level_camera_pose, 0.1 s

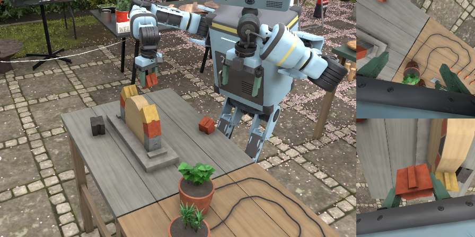R -105 689 1338, -2 100 3, -69 1 -72, 55. L 230 553 1054, 0 100 0, 75 0 -66, 110. Base. Camera 1771, 2 55 84, 100 -3 0
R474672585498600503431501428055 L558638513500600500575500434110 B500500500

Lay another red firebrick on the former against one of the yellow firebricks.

R470669578492599510422500437045
